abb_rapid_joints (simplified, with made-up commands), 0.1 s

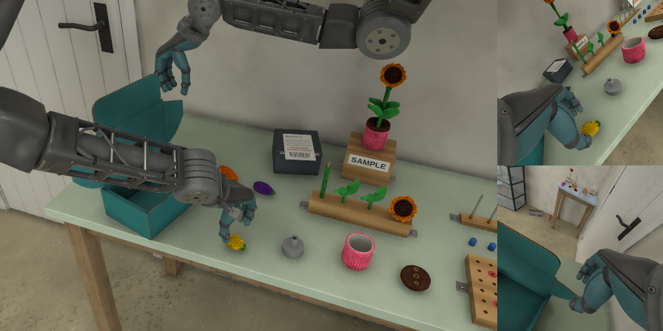R joints 20 5 -54 87 13 -66 24, 430 95 998, -17 0 -99, 83 54 -14, 39, tips 15 20 124, 21 74 126, 4 74 125, -12 75 122. L joints -2 43 -86 101 -33 -30 54, 95 70 837, 0 1 -100, -52 85 1, 49, tips 15 -16 125, 21 -79 126, 4 -80 125, -13 -78 121. Torso joints 629. Base. Camera -440 314 1452, 71 -35 -61, -40 -91 5
T_ROB_R: MoveAbsJ [20.0,5.3,-54.5,87.4,12.8,-66.2,24.1], v10, fine, tool0;
T_ROB_R: g_MoveTo 39.0;
T_ROB_R: Set_thumb [15.3,20.0,124.3];
T_ROB_R: Set_index [21.0,73.8,125.6];
T_ROB_R: Set_middle [4.1,74.2,125.0];
T_ROB_R: Set_ring [-12.4,74.9,121.8];
T_ROB_L: MoveAbsJ [-1.8,43.0,-85.7,101.2,-33.1,-29.6,53.7], v10, fine, tool0;
T_ROB_L: g_MoveTo 48.7;
T_ROB_L: Set_thumb [15.0,-15.7,124.6];
T_ROB_L: Set_index [21.3,-79.1,125.5];
T_ROB_L: Set_middle [3.7,-79.8,125.2];
T_ROB_L: Set_ring [-12.9,-78.2,121.3];
Set_torso [629.1];
Set_base [0.0,0.0,0.0];

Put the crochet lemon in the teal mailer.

T_ROB_R: MoveAbsJ [19.9,5.3,-54.5,87.4,12.8,-66.1,24.1], v10, fine, tool0;
T_ROB_R: g_MoveTo 39.4;
T_ROB_R: Set_thumb [15.5,19.6,124.4];
T_ROB_R: Set_index [20.9,74.0,125.7];
T_ROB_R: Set_middle [4.1,73.5,124.7];
T_ROB_R: Set_ring [-12.4,75.0,121.7];
T_ROB_L: MoveAbsJ [-3.7,40.0,-83.5,95.1,-37.2,-27.0,57.3], v300, fine, tool0;
T_ROB_L: g_MoveTo 43.7;
T_ROB_L: Set_thumb [15.0,-18.5,124.6];
T_ROB_L: Set_index [21.3,-77.3,125.5];
T_ROB_L: Set_middle [3.7,-78.2,125.2];
T_ROB_L: Set_ring [-13.0,-77.7,121.2];
Set_base [-0.1,-0.1,0.0];
